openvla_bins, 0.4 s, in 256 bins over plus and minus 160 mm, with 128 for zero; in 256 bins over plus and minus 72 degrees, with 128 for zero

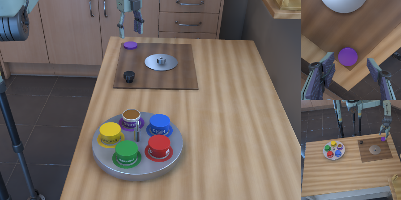R -79 -269 1340, -1 81 59, -76 37 -53, 67. Camera 659, 1 -81 -59

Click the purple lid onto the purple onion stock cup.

126 135 142 128 128 128 143
